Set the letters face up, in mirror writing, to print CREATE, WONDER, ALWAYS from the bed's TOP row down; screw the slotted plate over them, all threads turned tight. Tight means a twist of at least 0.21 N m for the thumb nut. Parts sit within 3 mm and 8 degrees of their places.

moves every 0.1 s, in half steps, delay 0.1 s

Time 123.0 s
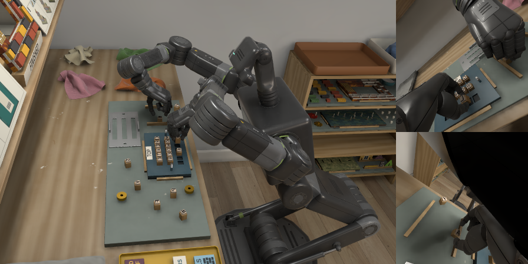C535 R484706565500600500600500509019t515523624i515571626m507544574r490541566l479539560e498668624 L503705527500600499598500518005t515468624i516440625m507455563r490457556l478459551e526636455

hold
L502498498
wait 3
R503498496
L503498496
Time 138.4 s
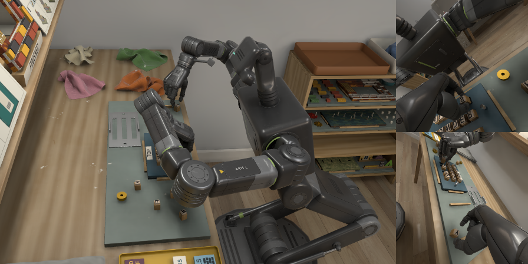C535 R500706589500600500443500418018t515523624i515571626m506543574r490540566l479539559e556686666 L507706504501600500401500483006t515469624i516441626m506455562r490457556l478458551e517675438

hold
hold
Le502484498
Le509458495
Le515436497
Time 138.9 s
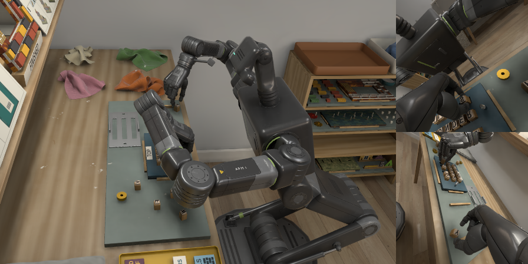C535 R500706589500600500443500418018t515523624i515571626m506543574r490540566l479539559e556686666 L507707504501600500401500483006t515469624i516441626m506455562r490457556l478458551e517675438

Le518428499
Le517428507
Le519432507
Le518434513
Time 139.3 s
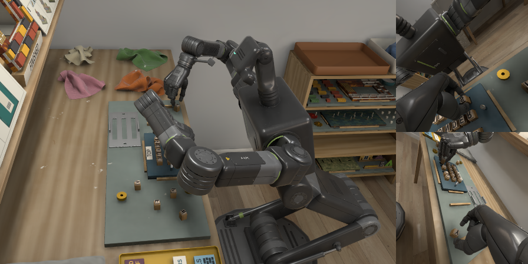C535 R500706589500600500443500418018t515523624i515571626m506543574r490540566l479539559e556686666 L508707504500600500401500483006t515469624i516441626m506455562r490457556l478458551e520661438

Le522436516
Le522434522
hold
hold
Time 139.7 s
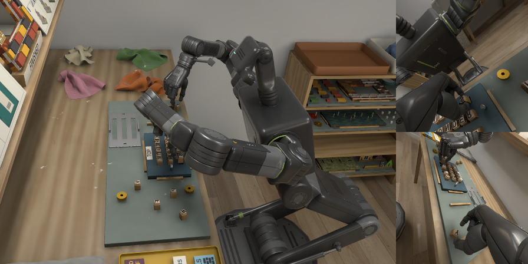C535 R500706589500600500443500418018t515523624i515571626m506543574r490540566l479539559e556686666 L508707504500600500401500483006t515469624i516441626m506455562r490457556l478458551e524648441

hold
hold
hold
L504498499
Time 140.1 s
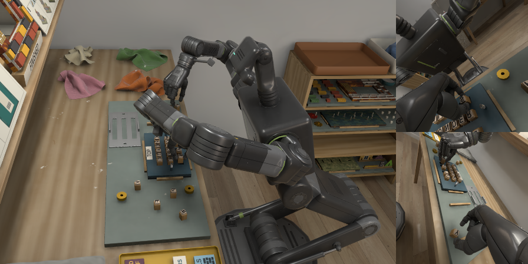C535 R500706589500600500443500418018t515523624i515571626m506543574r490540566l479539559e556686666 L507707504500600500401500483006t515469624i516441626m506455562r490457556l478458551e525646442

L506500499
L504502499
L502506498
L502508498
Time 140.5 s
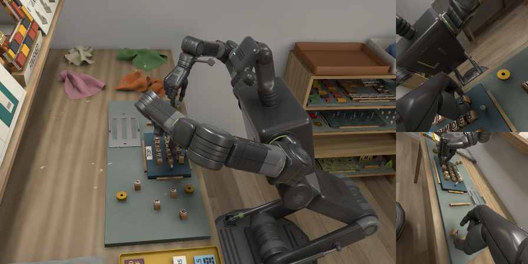C535 R500706589500600500443500418018t515523624i515571626m506543574r490540566l479539559e556686666 L508707504500600500401500483006t515469624i516441626m506455562r490457556l478458551e525646442

L502508498
L502504498
hold
hold
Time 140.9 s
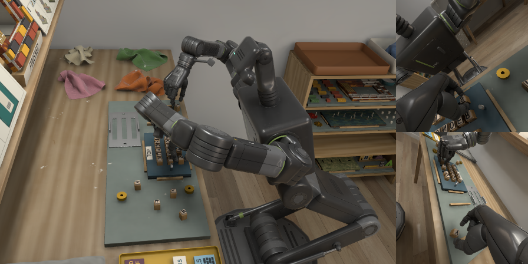C535 R500706589500600500443500418018t515523624i515571626m506543574r490540566l479539559e556686666 L508709504500600500401500483006t515469624i516441626m506455562r490457556l478458551e525647441

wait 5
R502514498t500505500i500493500 L502500498t500494499i501507498
R503530496500502500500 L502502498t499500500i500501500
R503530496t500505500i500493500 Lt500501500i500499500
R502518498t500505500i501493500 L502498498t501501500i500498500
Rt500504500i501493500 L502494498t501502500i500498500
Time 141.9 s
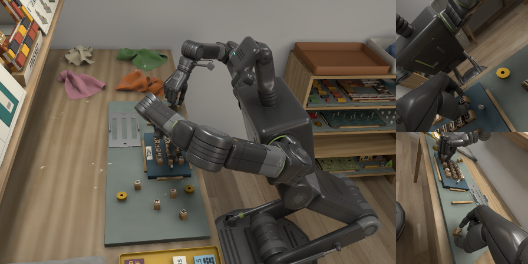C535 R500710588500600500443500418011t515528624i515564626m506543574r490540566l479539559e558687667 L508709504500600500401500483008t515471624i515440626m506455562r490457556l478458551e524648441

Rt500504500i501493500 L502486498t500502500i499497500
Rt500502500i500496499 L502470498t499508500i499490499m500501504r500500503l500501503
R502498498t501507498i501492497m500500499r500500499l500500499 L503456494502498502500t500506500r500501504
Rt501513496i502488495m500500497r500500497l501500497 L503448480502496502500t500504500i500493499m500501508r500502507l501502506
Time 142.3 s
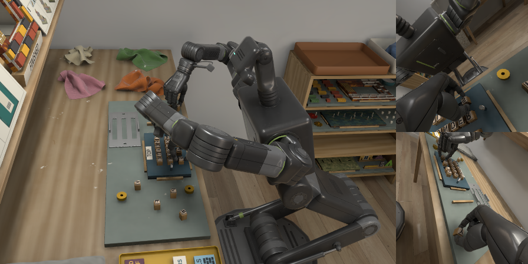C535 R500711588500600500443500418007t515530625i516559627m506543574r490540566l479539559e558687667 L508707504500600500401500483013t515474624i515436626m507455563r490457556l478458551e525647441

R502494498t501515495i502487495 L505450462500494500500t500499500i500498500m500500504l500501503e527482472
R503472496t501515495i502487495m500500497r500500497 L506470432500490500500t500499500m500500503r500500504l501502504e535492453
R503450496m500500497r500500497l500500497 L506486408500484500500m500500502r500500502l501501503e545506431
R503440484502488500500t501514496m500500497 L506498383500480500500m500499503r500500502e557514417
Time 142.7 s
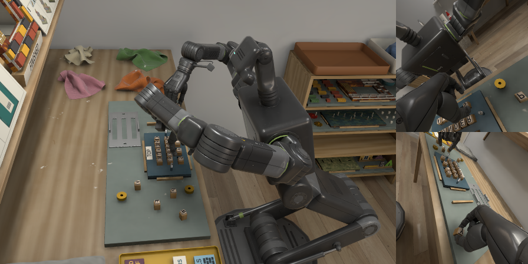C535 R500710589500600500443500418005t515531624i516559626m506544571r490540563l479539557e558687667 L508698497500600500402500479019t515477624i515429625m507456569r490459563l478460556e531644435

R504440468502474500500m500500497r500500497 L509498370500478500500m500500502l500500502e566520414
R506448444500454500500m500500497r500500497l500501498 L510498364498478500500m500500502r500501502e571524417
R507460424500436500500 L509502368498480500500m500500502e567528429
R506476406500420500500t502514496m500500497r499501498l500501498e399432460 L507508377498480500500e561532440
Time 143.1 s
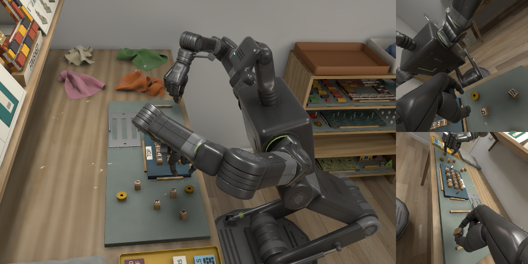C535 R500699583500600500457500410005t515531624i516559625m506544568r491540559l479539554e548681665 L510698472500600501407500464019t515477624i515429625m507456572r490459565l479461559e544648418

R508492396500412498500 L507520392500482500500m500500502e553532451
R509498394500410500500m500500497l500501499 L504534418500488500500
R511498392498408500500r500501499l500501499 L504540444498492500500
R509498392498408500500 L503528472498496500500
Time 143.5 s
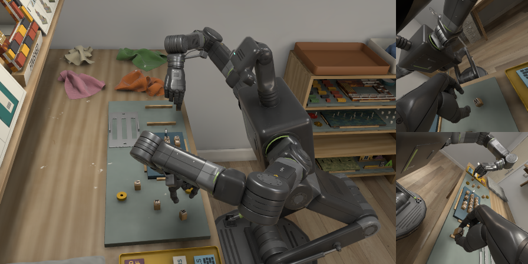C535 R502696563500600501515501401005t515531624i516559625m506544565r490541557l478540552e526667654 L511702450500600501412500453019t515477624i515429625m507457574r490460566l478461559e555654407

R509498392500406500500m500501499r500501499l500501499e379468369
R511498392500406500500e392478355 L502498500
R511498392498406500500e404488339
R511500390498406500500r500502499e421498328
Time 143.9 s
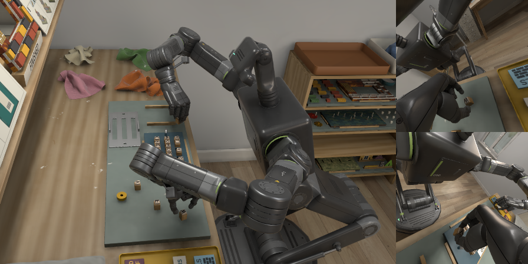C535 R504696541500600501572500430006t515531624i516559625m506545563r490542556l478542551e503661628 L511706446500600500412500452019t515477624i515429625m507457574r490460566l478461559e557657406

R509500394500408502500e442498321
R509500400500414502500e463502327
R509500414500426500500e484502349
R509508435498442500500
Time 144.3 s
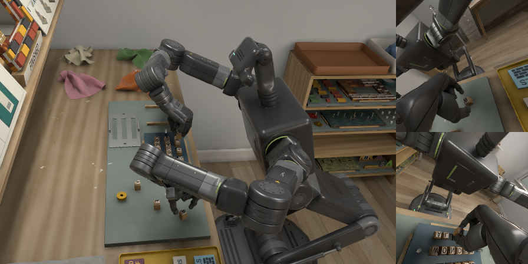C535 R505696519500600500599500486006t515531624i516559625m506545563r490543555l478542551e491660593 L512706446500600500412500452019t515477624i515429625m507457574r490460566l478461559e557657406

R505522458500462502500
R501534482500480502500
R501542496
R502538502
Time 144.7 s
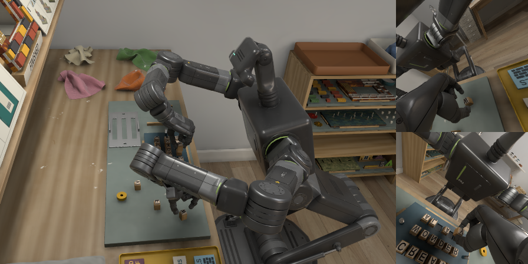C535 R506700509500600500599500517006t515531624i516559625m506545563r490543555l478542551e490663576 L512706446500600500412500452019t515477624i515429625m507457574r490460566l478461559e557657406

R504528503e497512504 L502498502
R502514502
R502504502
hold
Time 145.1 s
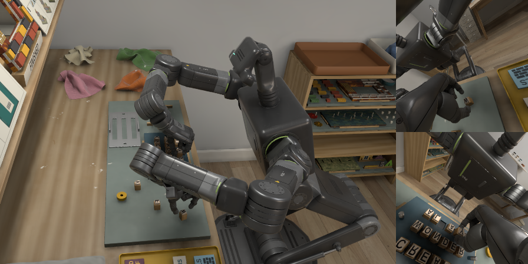C535 R507706509500600500599500517006t515531624i516559625m506545563r490543555l478542551e489666576 L512706446500600500412500452019t515477624i515429625m507457574r490460566l478461559e557656406

hold
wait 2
L501496504
R501498504 L501496506
hold
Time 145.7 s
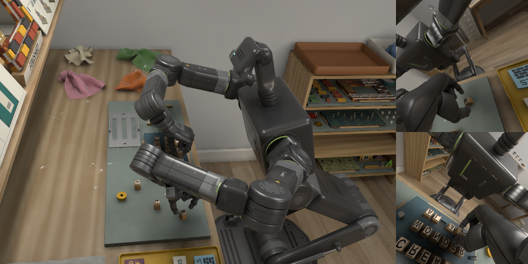C535 R506707509500600500599500517006t515531624i516559625m506545563r490543555l478542551e489666576 L512706446500600500412500452019t515477624i515429625m507457574r490460566l478461559e557656406

R501498504
hold
hold
R504498503498502500500
R504500503498504500500
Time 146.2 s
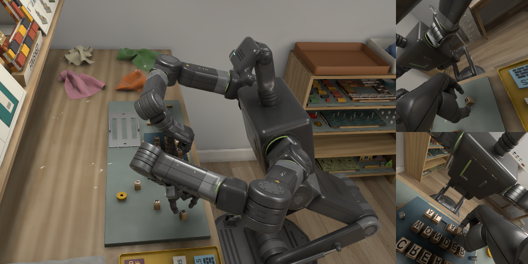C535 R506707509500600500599500517006t515531624i516559625m506545563r490543555l478542551e489666577 L511706447500600500412500452019t515477624i515429625m507457574r490460566l478461559e556656406

R504502503500504500500
R504506503
R502508502
R502508502
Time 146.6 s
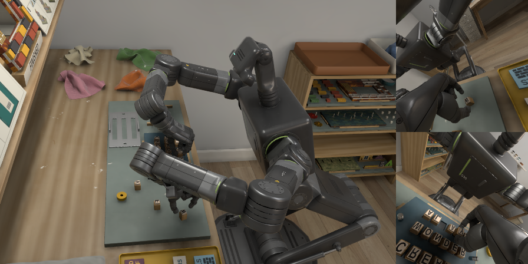C535 R507707509500600500599500515006t515531624i516559625m506545563r490543555l478542551e489666577 L511706447500600500412500452019t515477624i515429625m507457574r490460566l478461559e556656406

R502504502
hold
hold
hold
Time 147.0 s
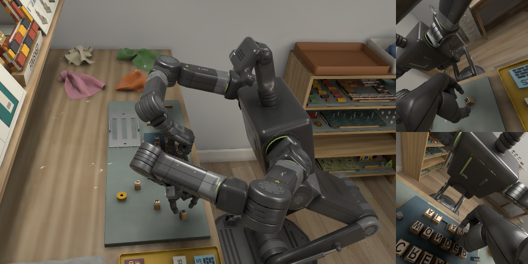C535 R507709509500600500599500515006t515531624i516559625m506545563r490543555l478542551e489667577 L511706447500600500412500452019t515477624i515429625m507457574r490460566l478461559e556656406

R502500502t501507498i501493498 L502516502t500495500i500506500
Rt499500500i500499500 L502532502
Rt500499500i500501500 L502532502t500495500i500506500
Rt500498500i500502500 L502518502t500496500i501506500
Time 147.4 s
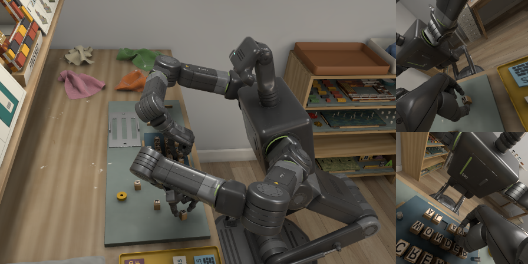C535 R507709509500600500599500515007t515530624i516560626m506545563r490543555l478542551e489667577 L511710447500600500412500452012t515473624i515434626m507457574r490460566l478461559e556658406

R502492502i500502500 Lt500496500i501506500
R502486502t500498500i499503500 L502500502t500496500i501506500
R502470502t500492500i499509500m500498503r500498504l500499503 Lt500496500i501506500
R502458502500502500500i499510500m500498505e505480497 Lt500496499i500505498m500500499r500500499
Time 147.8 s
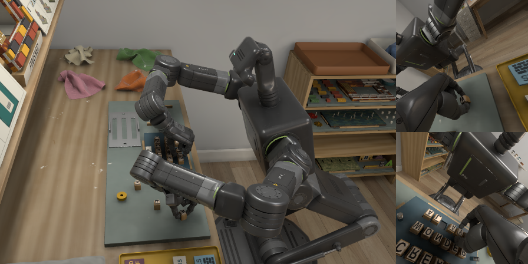C535 R507708509500600500599500515011t515528624i515562626m506545563r490543556l478542551e489667577 L511712447500600500412500452007t515470625i516439626m507456574r490460566l478461559e556659405

R496448510500512500500t500495500m500499507r500498507l501498506e506472513 Lt500492497i501509496m500500497r500500497l500499498e497494504
R488452520500526500500r500500504l500499504e504476533 L502492502t501487496i502513495l501500497
R477468537498548500500m500500503r500500504l500500503e502484567 L502472502t501487496i502512496m500500497r500500497l501499497
R471486550498566500500m500500502r500500502l500500502e505492598 L501450506m500500497r500500497l501499497
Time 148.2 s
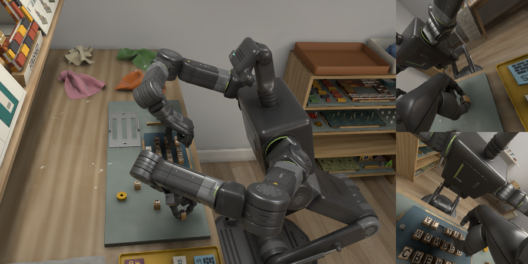C535 R505698512500600500600500503021t515522624i515572626m506543570r490541562l478540556e490662580 L511711447500600500412500452005t515469624i516441625m507456572r490460564l479461557e556658406

R463498560500582500500m500500502r500500502e513496622 L500440520500502500500m500500497r500500497
R458498566500590500500m500500502r500500502e524500630 L499440542500504500500m500500497r500500497l500500498
R455498569500596500500m500500502l501500501e536496630 L495448572500508500500m500500497r500500497l500500498
R457498570500596500500m500500502r500499501e547494624 L493460598500512500500
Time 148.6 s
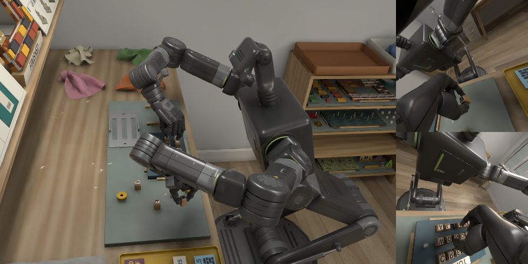C535 R497698523500600500585500447021t515522624i515572626m507543572r490541565l478540558e492661603 L511700452500600500412500453005t515469624i516441625m507456568r491460560l479460555e555654408

R456498567500596502500m500501502r500499501e556494618 L493476623500516500500m500500497r500499497l500499498
R456498567500596502500l500499501e561496604 L492490635500518500500
R456496567500596500500e565494593 L492498639500518500500m500500497l500499498
R458498568500596500500e568494585 L489500640500518500500r499499499
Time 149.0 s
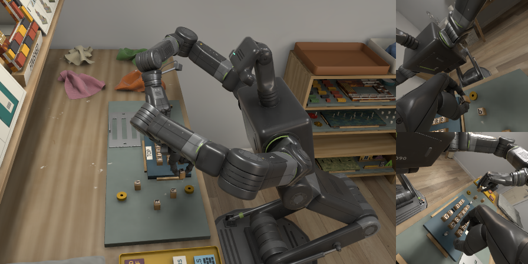C535 R487698537500600500534500406021t515522624i515572626m507543574r490540566l479539559e503659627 L509696477500600500407500464005t515469624i516441625m507456565r491459557l479459552e543646419

R458498566500596500500e565492568 L490498638502518500500
R458496566500596500500e561490555 L492498639502518500500t502487496m500499499r499498499
R456496565500596500500e555492544 L492500627502516500500e435510602
R456496565500596502500e545490532 L492500612500514500500e442532589
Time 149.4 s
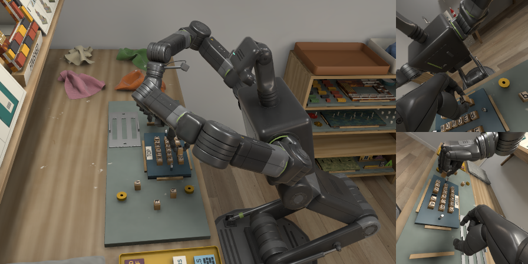C535 R478698551500600500468500405021t515522624i515572626m507544574r490540566l478539560e516658642 L506696505500600500403500476005t515468624i516441625m507455563r490458556l478459551e529643440

R458498564502596500500e531496522 L494510582502510500500e448546564
R459498562502596500500e514500511 L497522554502508500500e466540543
R460498556502590500500 L500536524e480526523
R465496551502578502500 L501542508e487522506
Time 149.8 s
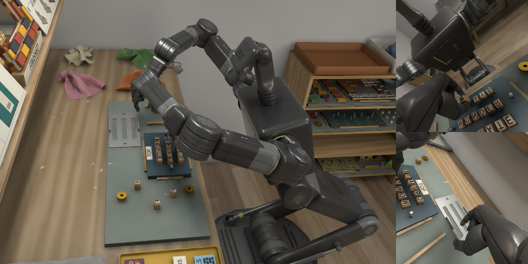C535 R469698564500600500416500446021t515522624i515572626m507544574r490540566l478539560e523657648 L504699521501600500401501483005t515468624i516440625m507455563r490457556l478458551e518649454

R475498538502560500500 L502538498e491526494
R483500525502542500500 L503526496e491526492
R492498513502522500500 L502512498e494516497
R499498504 L502504498e496510499
